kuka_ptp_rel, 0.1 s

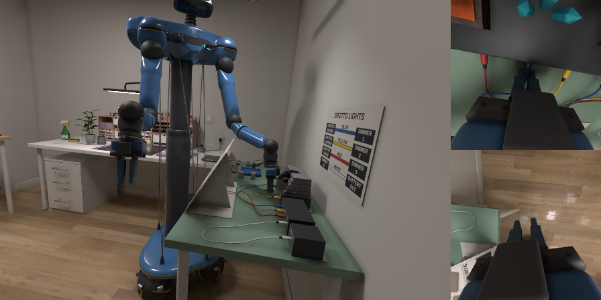R joints 17 18 85 0 -84 5, 592 -375 179, 31 -10 -95, -37 -93 -3, 22. L joints 7 17 63 -5 -76 47, 538 290 38, 6 9 -99, 80 -60 0, 11. Torso joints 844. Base. Camera 1275 -411 422, -85 49 -20, 48 87 8

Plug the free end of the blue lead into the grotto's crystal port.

L: PTP_REL {A1 0.26, A2 0.23, A3 -0.37, A4 0.02, A5 0.15, A6 -0.26}
L: GRIP(0.0)
